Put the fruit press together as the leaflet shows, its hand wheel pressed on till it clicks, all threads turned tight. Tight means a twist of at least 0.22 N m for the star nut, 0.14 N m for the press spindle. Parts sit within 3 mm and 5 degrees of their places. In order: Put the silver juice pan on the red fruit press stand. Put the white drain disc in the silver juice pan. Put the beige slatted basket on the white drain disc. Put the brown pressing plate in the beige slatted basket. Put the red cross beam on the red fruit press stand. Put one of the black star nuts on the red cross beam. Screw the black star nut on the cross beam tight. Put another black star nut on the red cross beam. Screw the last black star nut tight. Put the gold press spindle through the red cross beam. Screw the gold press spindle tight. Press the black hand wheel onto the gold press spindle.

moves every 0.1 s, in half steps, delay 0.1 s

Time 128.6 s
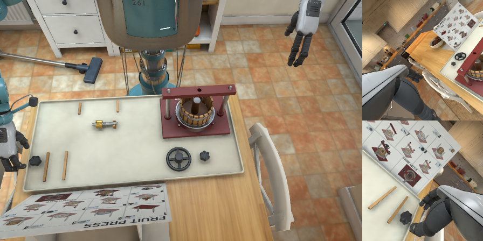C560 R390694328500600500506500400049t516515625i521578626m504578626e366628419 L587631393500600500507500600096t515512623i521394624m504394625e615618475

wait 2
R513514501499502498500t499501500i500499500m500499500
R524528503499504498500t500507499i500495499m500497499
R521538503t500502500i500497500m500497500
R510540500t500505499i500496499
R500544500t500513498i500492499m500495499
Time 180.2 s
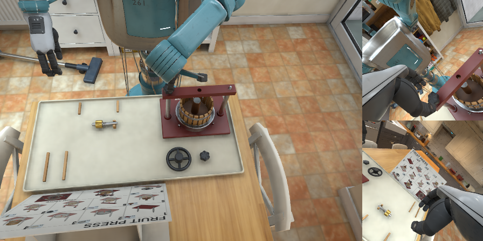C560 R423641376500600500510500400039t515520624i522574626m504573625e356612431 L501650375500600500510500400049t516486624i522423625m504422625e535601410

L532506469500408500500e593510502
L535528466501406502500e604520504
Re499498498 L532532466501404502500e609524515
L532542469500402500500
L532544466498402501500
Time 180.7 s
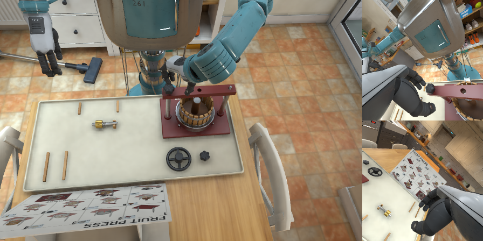C560 R423641376500600500510500401039t515520624i522574626m504573625e356612431 L508650367500600500578500438048t516485624i521422625m504422625e557604411

L534546465498404501500
L532548466498404501500e576494537
L532548466500402500500e560484539
L532548466498402501500e541470532
L531548467498404501500
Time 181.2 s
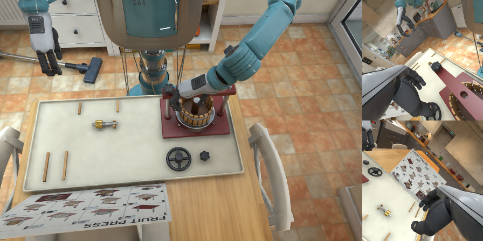C560 R423641376500600500510500400039t515520624i522574626m504573625e356612431 L517661358501600500598499521048t516485624i521422625m504422625e579604420

L530544470498408501500
L529542471500414500500e458424502
L525536476499426498500e431418494
L523528480499442498500e433442490
L519526482499450498500e456478489
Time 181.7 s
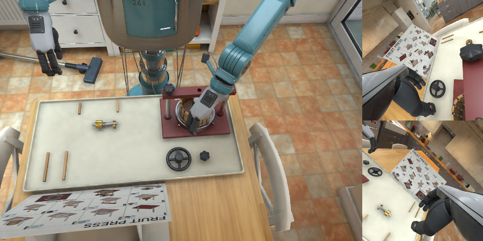C560 R423641377500600500510500400039t515520624i522574626m504573625e356612431 L524672351499600501554500584048t516485624i521422625m504422625e574589422

L519526482499452498500e472498488
L521528478499444498500e484518484
L524536474499430498500e499550477
L526544468499416498500e505578472
L531550464498408501500e496596466
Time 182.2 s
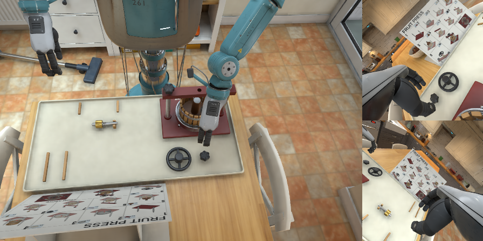C560 R423641377500600500510500400039t515520624i522574626m504573625e356612431 L529680346500600501507499600048t516485624i521422625m504422625e568591418

L530556470498412501500e486606469
L523560477499428498500e476600475
L515556487499452498500
L508532494500476500500
L502510499
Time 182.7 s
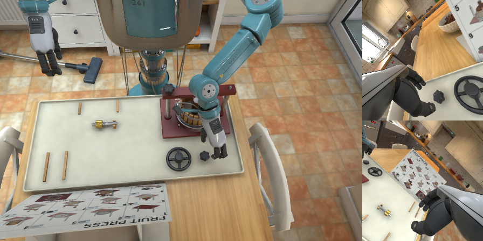C560 R423641376500600500510500400039t515520624i522574626m504573625e356612431 L536694339500600500443500582048t516485624i521422625m504422625e564615411

hold
hold
hold
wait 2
L490510492t500499500
L481520486t500492499i500504499m500502499
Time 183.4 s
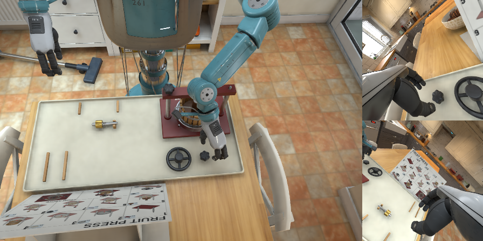C560 R423641377500600500510500400039t515520624i522574626m504573625e356612431 L536695339500600500440500580048t516485624i521422625m504422625e563616411

L485532489t499497500i500502500m500502500
L494538495499500498500t500494500i500504500m500502500
L500542500t501487498i500508499m500505499
L500540500t500498500i500502500m500501500e497536502
L500524500t499504500i500498500
